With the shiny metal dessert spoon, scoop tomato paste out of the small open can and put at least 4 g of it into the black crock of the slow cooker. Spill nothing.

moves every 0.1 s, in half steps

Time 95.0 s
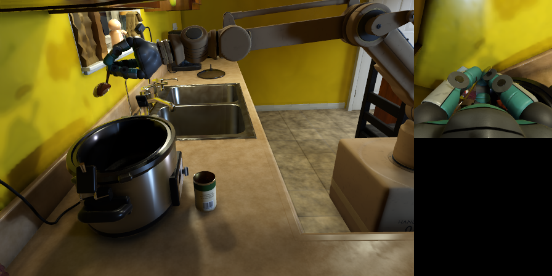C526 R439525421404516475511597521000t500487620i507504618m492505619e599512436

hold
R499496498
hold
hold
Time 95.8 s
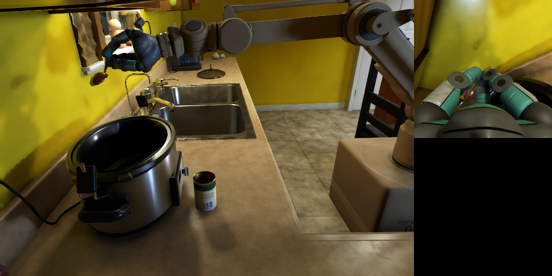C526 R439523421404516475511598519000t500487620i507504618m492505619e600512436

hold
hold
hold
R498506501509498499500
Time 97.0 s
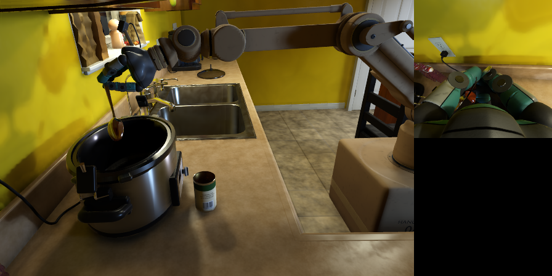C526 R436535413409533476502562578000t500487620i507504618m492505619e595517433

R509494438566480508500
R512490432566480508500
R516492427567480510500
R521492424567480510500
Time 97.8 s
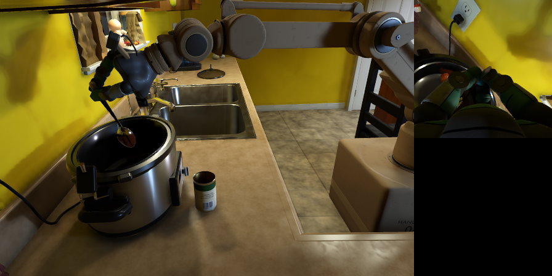C526 R443534383410541487473470591000t500487620i507504618m492505619e598517418

R537508427566480508500
R541512434565480509500
R546516441565480509500
R551522454564480508500
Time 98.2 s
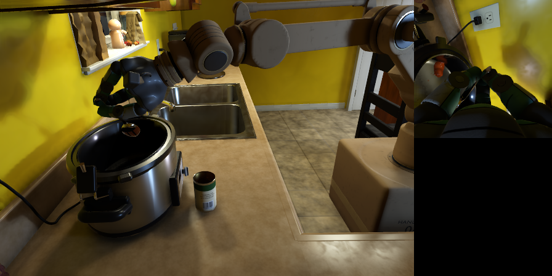C526 R451537369409540493465431563000t500487620i507504618m492505619e603513412

R555524468558482506500
R565526490546486506500
R576524509535490504500
R590522531520494502500
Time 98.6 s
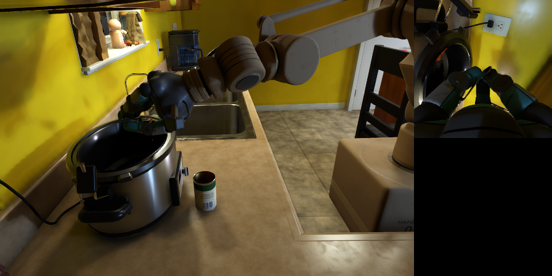C526 R465542366407538497463412531000t500487620i507504618m492505619e613504412

R600520546510498501500
R606520557503498498500
R607522558502498496500
R602530559503496493500
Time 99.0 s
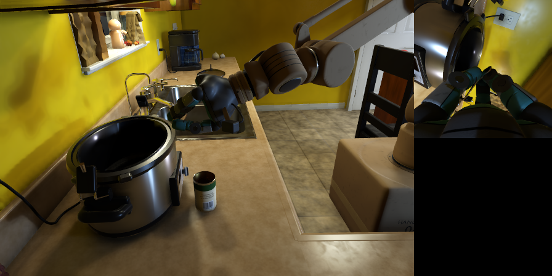C526 R486546376408538496462411526000t500487620i507504618m492505619e629492420

R596542556506492491500
R592556553510486486500
R587566549514480484500
R580574545514478482500
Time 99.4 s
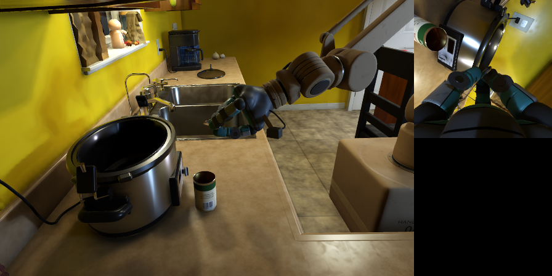C526 R505557386411545491454412515000t500487620i507504618m492505619e642486427

R569580542517480478500
R552584531518482477500
R537586522517486475500
R519590512518490472500
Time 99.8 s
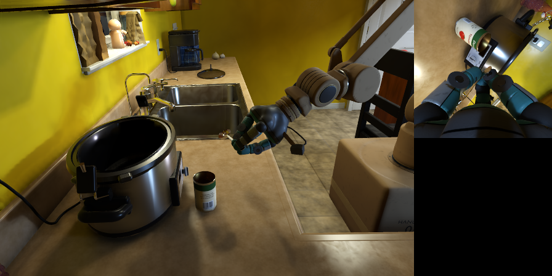C526 R516572392419557486443418500000t500487620i507504618m492505619e643486429

R508592505518494472500
R500588500518496472500
R497580499516496476500
R498566501513496480500
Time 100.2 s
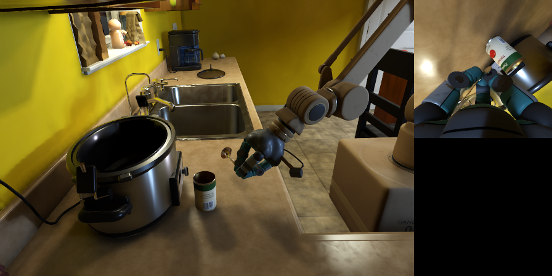C526 R518593393433573491428432486000t500487620i507504618m492505619e632490425

R500550500509498485500
R500534500505498490500
R500522500503500493500
R500512500501500494500
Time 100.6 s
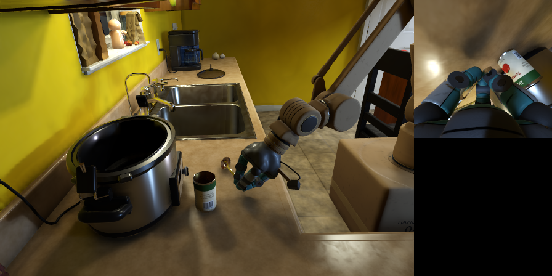C526 R518601393439579494423439482000t500487620i507504618m492505619e626493423

R500506500
hold
R501500502
hold
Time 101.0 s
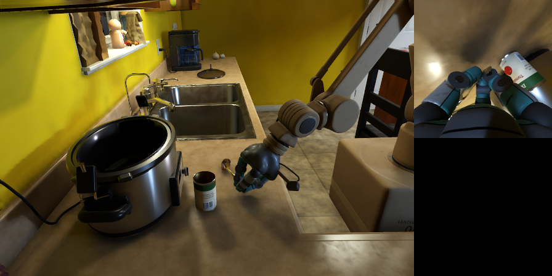C526 R518602393440580494422440482000t500487620i507504618m492505619e625494423

hold
R500500500t500515489
Rt500508493i494497494m507496493
Rt500494499i507504500m493504499
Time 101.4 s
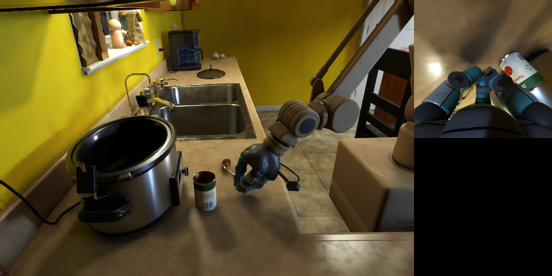C526 R518602393440580494422440482000t500486620i508504618m492505619e625494422

Rt500486500i517510502m483510502
Rt500486500i521512503m481511503
Rt500487500i516509501m487508501
Rt500494500i508505500m493504500
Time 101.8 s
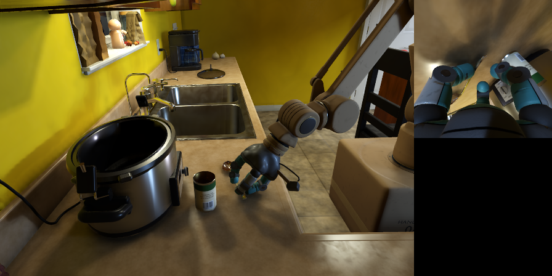C526 R518602393440580494422440482033t500473619i523513620m477513620e625494422

hold
hold
R503498501
R503496501
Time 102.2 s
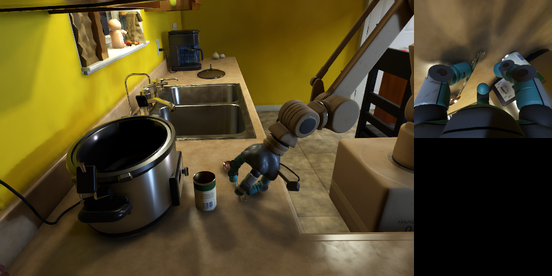C526 R518602393440580494422440482039t500470619i526515619m475515619e625494423

Rt500501500i499500500
R503498501
R503496501
R506494501
